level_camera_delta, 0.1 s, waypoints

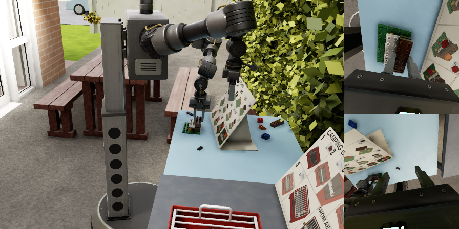R 270 487 1348, 0 100 0, -13 0 -99, 70. L 166 740 1642, -1 100 0, 99 1 -14, 31. Base. Camera 804, 1 40 92, 100 -3 0

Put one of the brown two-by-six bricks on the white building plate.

R499500500500500500500 L501497500500500500470 B500500500
